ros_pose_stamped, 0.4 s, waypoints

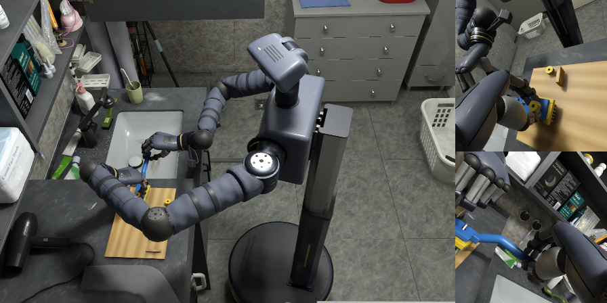R 519 117 1098, 63 14 -77, 73 23 64, 8, tips 16 34 124, 22 59 125, 5 57 125, -13 54 121, -28 56 109. L 493 277 1087, 0 -1 -100, 63 78 -1, 14, tips 15 -32 124, 24 -60 125, 7 -61 125, -10 -42 59, -22 -41 54. Base. Camera -105 980 2323, 22 -60 -77, -95 -30 -3
right_pose: {position: {x: 0.5188, y: 0.1165, z: 1.0976}, orientation: {x: 0.564, y: 0.751, z: 0.261, w: 0.221}}
right_gripper: {position: 0.0085}
right_thumb: {thumb_x: 0.0158, thumb_y: 0.0343, thumb_z: 0.1245}
right_index: {index_x: 0.0216, index_y: 0.0585, index_z: 0.1251}
right_middle: {middle_x: 0.0047, middle_y: 0.0571, middle_z: 0.1246}
right_ring: {ring_x: -0.0125, ring_y: 0.0545, ring_z: 0.1214}
right_little: {little_x: -0.0275, little_y: 0.0556, little_z: 0.1094}
left_pose: {position: {x: 0.4935, y: 0.2766, z: 1.0872}, orientation: {x: 0.335, y: 0.942, z: -0.006, w: 0.004}}
left_gripper: {position: 0.0138}
left_thumb: {thumb_x: 0.0149, thumb_y: -0.0317, thumb_z: 0.1242}
left_index: {index_x: 0.0240, index_y: -0.0601, index_z: 0.1252}
left_middle: {middle_x: 0.0067, middle_y: -0.0609, middle_z: 0.1251}
left_ring: {ring_x: -0.0099, ring_y: -0.0421, ring_z: 0.0592}
left_little: {little_x: -0.0216, little_y: -0.0408, little_z: 0.0535}
base: {forward: 0.0000, left: 0.0000, turn_left: 0.000}

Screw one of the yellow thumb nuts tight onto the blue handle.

right_pose: {position: {x: 0.5182, y: 0.1163, z: 1.0982}, orientation: {x: 0.564, y: 0.751, z: 0.262, w: 0.220}}
right_gripper: {position: 0.0000}
right_thumb: {thumb_x: 0.0164, thumb_y: 0.0511, thumb_z: 0.1186}
right_index: {index_x: 0.0206, index_y: 0.0515, index_z: 0.1229}
right_middle: {middle_x: 0.0049, middle_y: 0.0495, middle_z: 0.1210}
right_ring: {ring_x: -0.0126, ring_y: 0.0539, ring_z: 0.1207}
right_little: {little_x: -0.0275, little_y: 0.0555, little_z: 0.1094}
left_pose: {position: {x: 0.4935, y: 0.2768, z: 1.0862}, orientation: {x: 0.736, y: 0.677, z: -0.002, w: 0.002}}
left_gripper: {position: 0.0003}
left_thumb: {thumb_x: 0.0149, thumb_y: -0.0427, thumb_z: 0.1212}
left_index: {index_x: 0.0230, index_y: -0.0540, index_z: 0.1231}
left_middle: {middle_x: 0.0057, middle_y: -0.0559, middle_z: 0.1230}
left_ring: {ring_x: -0.0099, ring_y: -0.0431, ring_z: 0.0562}
left_little: {little_x: -0.0216, little_y: -0.0418, little_z: 0.0515}
